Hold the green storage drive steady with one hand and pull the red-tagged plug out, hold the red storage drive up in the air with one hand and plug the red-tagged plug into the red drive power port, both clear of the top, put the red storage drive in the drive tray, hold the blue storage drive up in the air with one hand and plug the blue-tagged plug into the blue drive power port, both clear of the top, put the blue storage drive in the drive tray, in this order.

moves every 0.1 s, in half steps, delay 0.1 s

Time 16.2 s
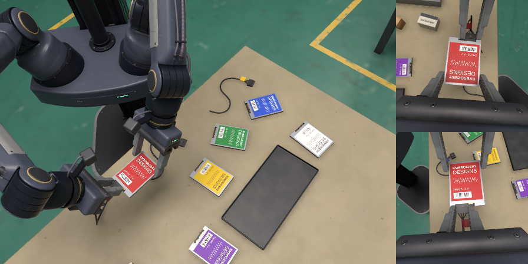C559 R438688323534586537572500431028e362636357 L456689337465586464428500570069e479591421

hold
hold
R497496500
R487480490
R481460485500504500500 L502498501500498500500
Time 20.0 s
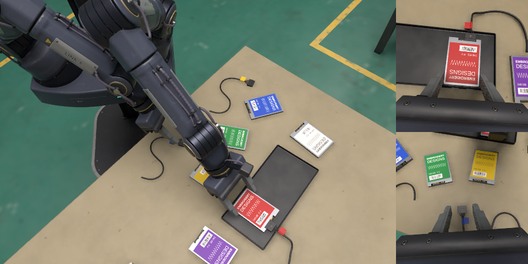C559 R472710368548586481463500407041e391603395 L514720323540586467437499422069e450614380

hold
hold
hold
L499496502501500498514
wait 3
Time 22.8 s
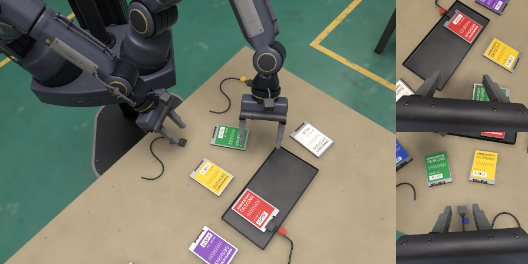C559 R472710368548586481463500407041e391603395 L526706357490586450402500520083e501599432

L515498555501540498500
L515498555503540500500
L515500555502542501500
L519500558500542500500
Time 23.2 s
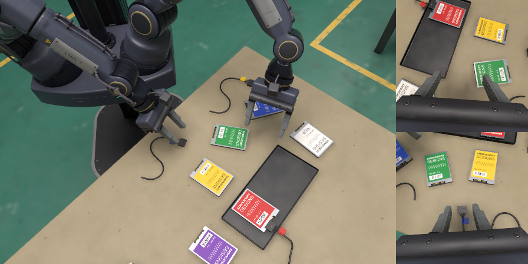C559 R472710368548586481463500407041e391603395 L529706368476586456412500547083e504600435

L517498556500540500500
L517498556501538498500
L517498556501540498500
L517498556500540500500
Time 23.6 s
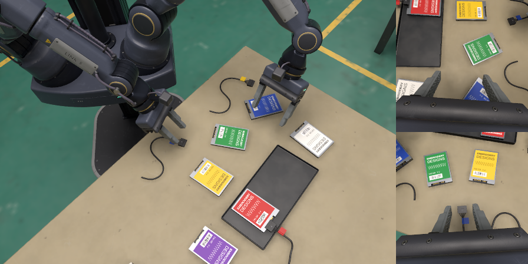C559 R472710368548586481463500407041e391603395 L533706380464586464430500571083e507602436

L517498556500540500500
L519502558500540500500
L517502556501540498500
L515508552501538498500
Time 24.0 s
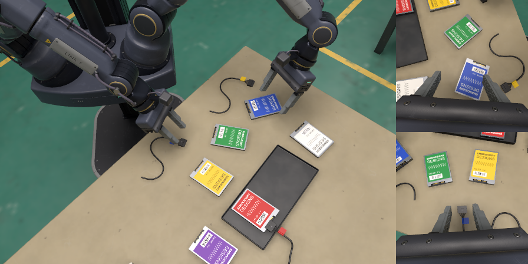C559 R472710368548586481463500407041e391603395 L538706392455586476453500589083e511605437

L512518543500538500500
L508520529500528500500
L502510514500514500500
hold
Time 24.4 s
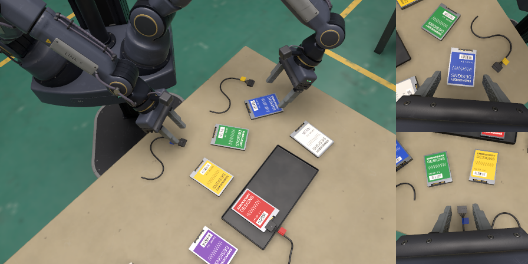C559 R472710368548586481463500407041e391603395 L540710399451586487475500597083e515609437

hold
hold
R499518502 L500518500
R500536503500502500500 L502536501
R500546503 L503546500500502500500
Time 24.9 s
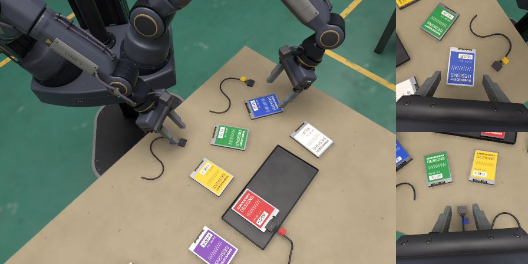C559 R472711368548585481463500407041e391604395 L540711399452587487475500597083e515610436

R500540503 L502542501
R496532502 L500532500
R498522503 L500522503
hold
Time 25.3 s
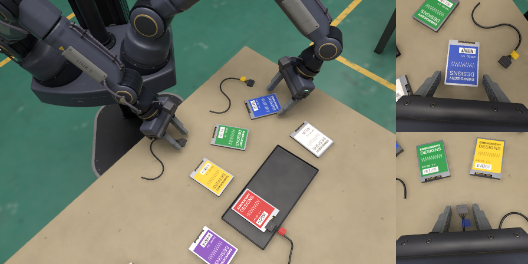C559 R472719369548586481463500407041e398607395 L541719399451586488476500597083e520615435

R499502502 L499502502
hold
R497498500500500500460 L497498500500500500460
L499498502500500500460
R499498502 L499498502500500500460
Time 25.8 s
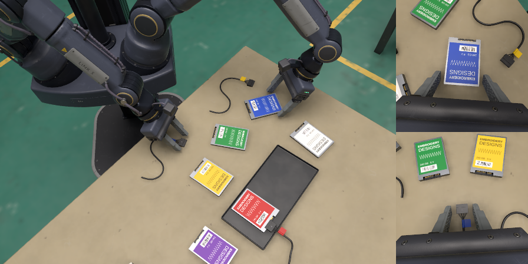C559 R472721369548586480463500407041e399608395 L541721399451586488476500597083e520616434

hold
L497498500500500500460
L497498500501500498490
R499484502 L499490502501500498490
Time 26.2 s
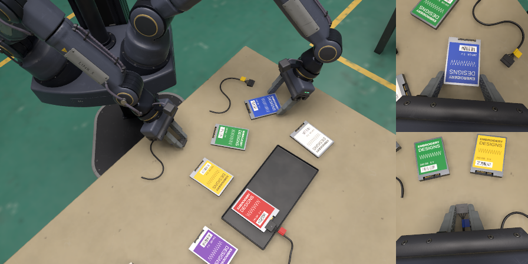C559 R472721369548586481463500407023e399608395 L541721399451586488476500597069e520616434

R499460502500498500500 L499474502500500500490
R498446503500488500500 L497454500500498500500
R499444504500474500500 L496436499498494499500
R500448503500464500500 L486426495500490500500
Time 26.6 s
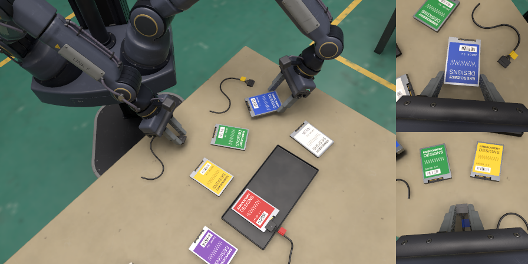C559 R472716369548586481464500407023e393606394 L541718399451587488476500597069e518613435

R503450502500460500500 L476426489500488500500
R504452501501460498500 L463434479499488502500
R506452499501460498500 L451446472499488502500
R508452496500460500500 L442456467500488500500
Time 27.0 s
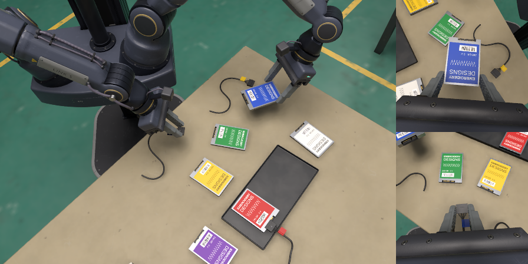C559 R473704369551586496492500400023e379609380 L537702396453587484468500595069e510604438

R512454494500460500500 L437464464500486500500
R515458491500460500500 L434470464499486502500
R519460489500460500500 L433472463499488502500
R525464491500460500500 L434472464500488500500
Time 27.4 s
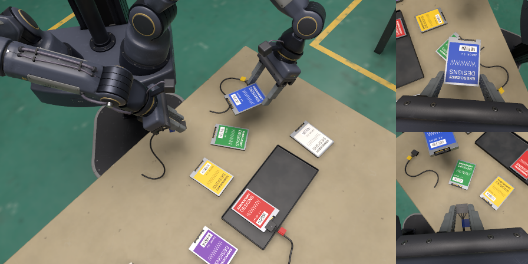C559 R475696368551586509518500402023e373617370 L526695390455587480460500592069e501598440

R530468498500460500500 L434472464500488500500
R529478508501466498500 L443476469500488500500
R527488514498478499500 L456482476499490502500
R519496512498490499500 L471488485
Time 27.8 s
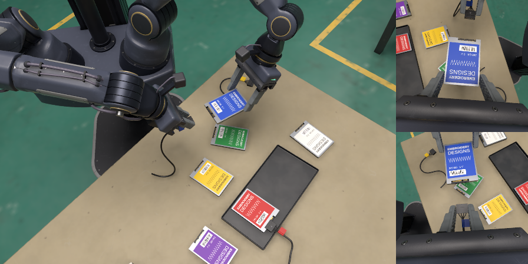C559 R481689367545586525547500412023e379626366 L511690381457587476451500587069e493593443

R508498509
L496496499
hold
hold
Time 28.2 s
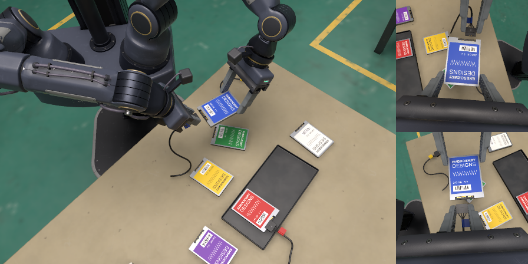C559 R484688368544586526551500414023e382627366 L508688379457586474449500586069e492592443

R502496504
R506496505
R508496506
R506498505
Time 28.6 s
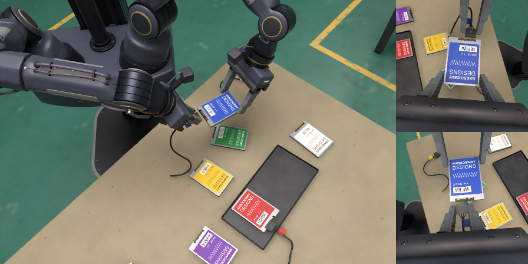C559 R485688369544586526551500414023e382627367 L508688379457586474449500586069e492592443

R507498508
R508498509501500498500
R510498510502500497500
R515498514502500494500
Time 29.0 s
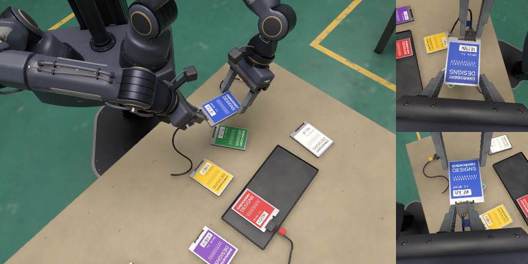C559 R487688370544586526551500414023e384627367 L508688379457587475449500586069e492592443

R519496518502498494500
R523496523503498492500 L490498500499500502500
R520496520
hold
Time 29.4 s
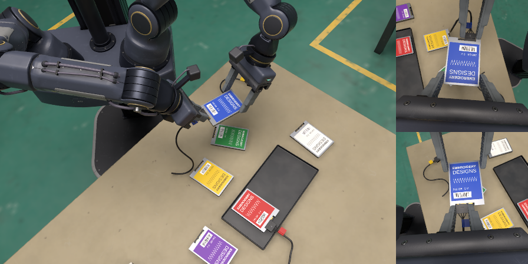C559 R489688371546585527551500414023e385628367 L509688380458587475449500586069e491592443

R502494507501500498500
R493494499500500500500e496504495
R486496495499502502500
R483498492499502504500
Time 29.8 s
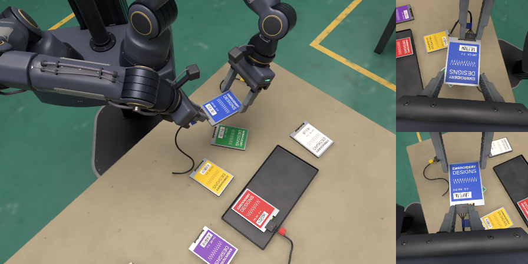C559 R488688370545585527551500414023e385628367 L508688379457587475449500586069e491592443

R488498493
L500498503
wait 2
R492498497499502502518
hold
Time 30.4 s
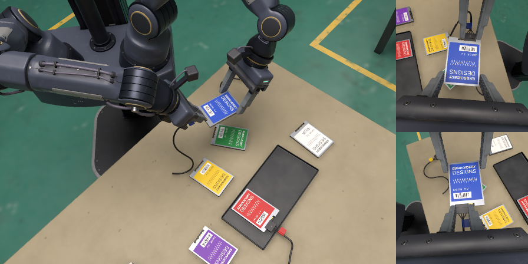C559 R487688370544586527551501414023e384628367 L507688379456586474449500586069e492592443

hold
hold
R497498500
hold
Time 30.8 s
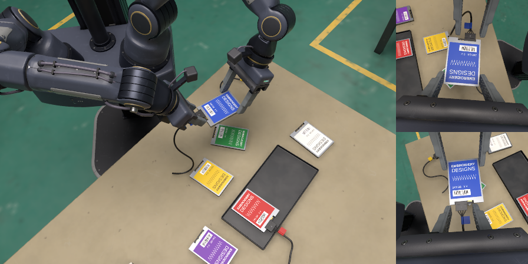C559 R486688369544586526550501414041e384627367 L508688379457587474449500586069e492592443

R491490498
R481476492
R465462480 L503498492500492500500
R449456468 L514498478500478500500
R436458455 L521498466500466500500
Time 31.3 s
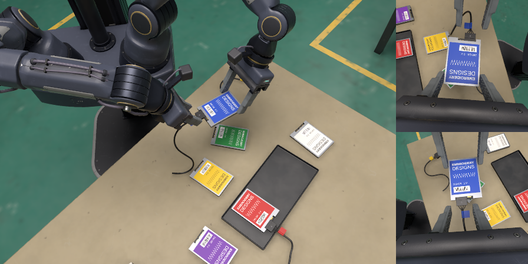C559 R483684367544586526550500414041e381625367 L508688379457587474447500585069e492592443

R431470449 L524496463497460500500
R436484452 L527496462497460500500
R447492461 L528496461500460500500
R467496474 L528498461500460500500
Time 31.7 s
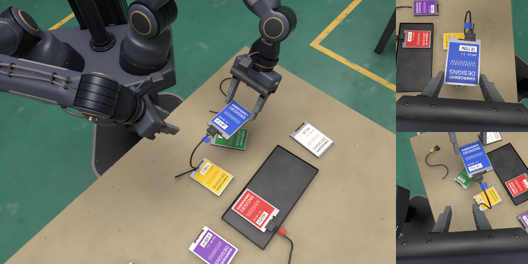C559 R470677357544586526550500414041e369623365 L514688371466586463427500568069e492593442

R483498489 L527498462498460499500
L528498464497460500500
L527496465497460500500
R499498502 L528498464498460499500
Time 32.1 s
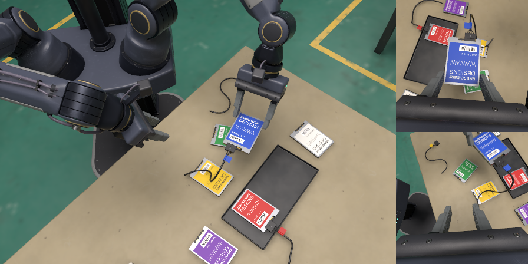C559 R465677353544586526550500414041e366623365 L520688362478586455410500544069e494593441

L527498462498462499500
L528500464500460500500
L527502465500460500500
L527506465498460499500
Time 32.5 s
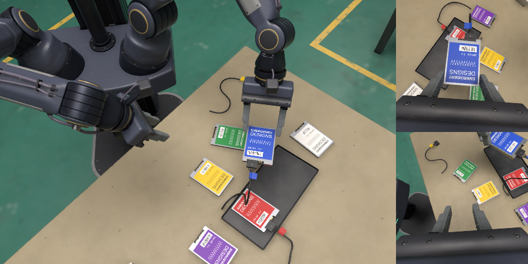C559 R466677353543586526550500414041e366623365 L526689355491586450401500517069e495594438

L526510467497462500500
L523516470497460500500
L521522473498460499500
L516528479498460499500
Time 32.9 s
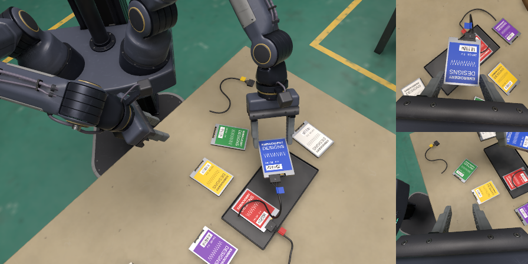C559 R466677353543586526550500414041e366623365 L532691347506586449401500488069e496596433

L512534484500460500500
L507538491500460500500
L504540495498460499500
L500540503498460499500
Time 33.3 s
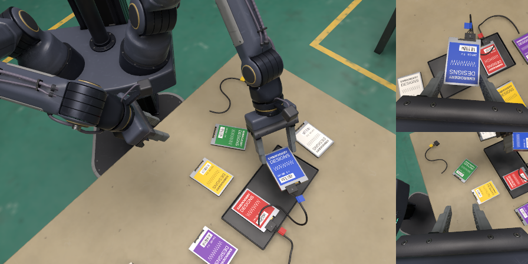C559 R466677353543586526550500414041e366623365 L535699343520586453408500460069e494597423

L497540508500460500500
L495540509500460500500
L493540512498460499500
L492542514498466499500
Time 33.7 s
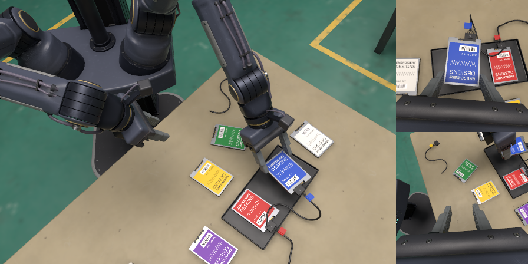C559 R466677353543586526550501414041e366623365 L535708344533586460423500436069e485598409

L490544513498476499500
L491542511501486498500
L493534509
L492520507
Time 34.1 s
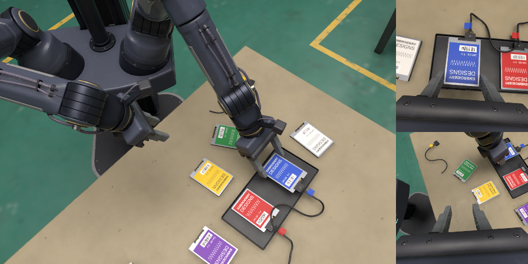C559 R466677353543586526550501414041e366623365 L534717346541585467437500423069e476603396

hold
hold
L499498502
hold
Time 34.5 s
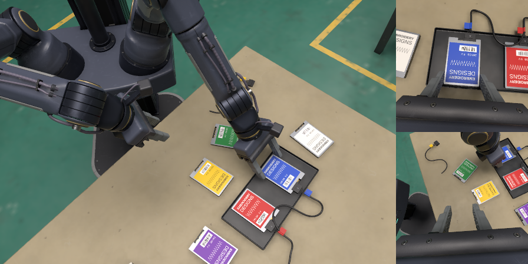C559 R466677353543586526550500414041e366623365 L533720347541585467437500422069e476604394

L499498502500500500514
hold
hold
hold
hold
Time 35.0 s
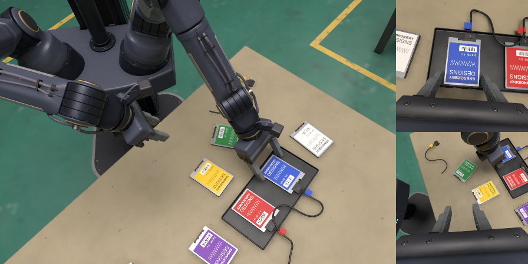C559 R466677353543586526550500414041e366623365 L533720347541585467437500422077e476604394

hold
L499484502
L499458502
L501430506
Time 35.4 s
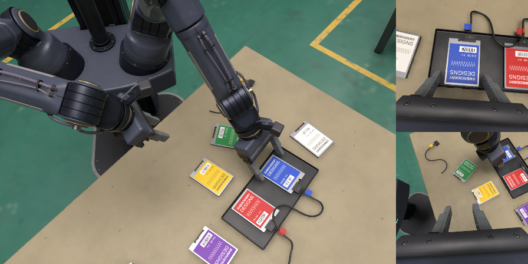C559 R466677353543586526550501414041e366623365 L533718347541585468437500422083e476604395

L503406515
L511406534
L523414561
L529438573
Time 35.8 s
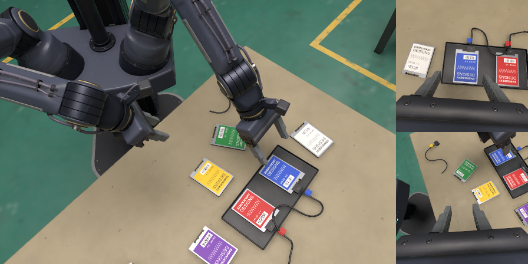C559 R465677353543586526550501414041e366623365 L534702350541585467437500422083e473595408

L528458568
L517478546500500500500
L507490523
hold
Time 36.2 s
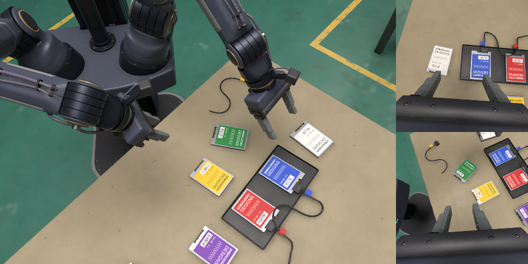C559 R466677353543586526550501414041e366623365 L540693363540585467437500423083e477589424

hold
hold
hold
hold
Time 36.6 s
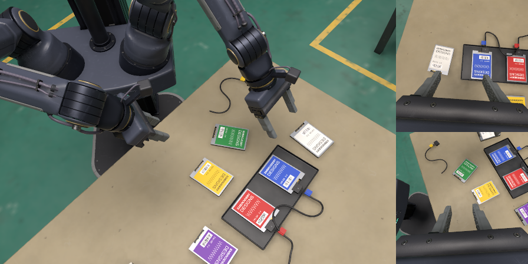C559 R466677353543586526550501414041e366623365 L540693363541585467437500422083e477589425

hold
hold
hold
hold
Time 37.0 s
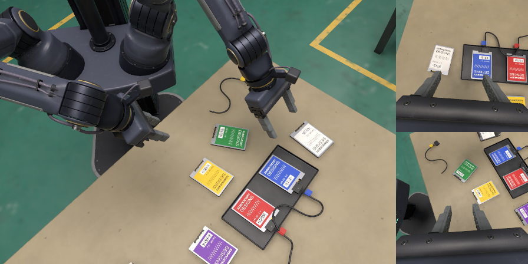C559 R466677353543586526550500414041e366623365 L540693363541585467437500422083e477589425

hold
hold
hold
hold
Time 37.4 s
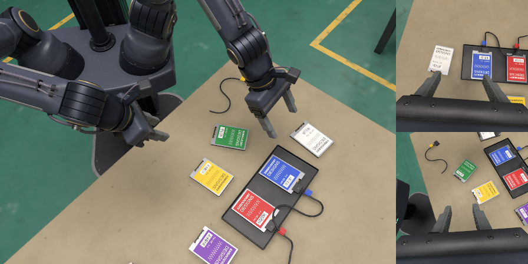C559 R466677353543586526550500414041e366623365 L540693363541585467437500422083e477589425

done
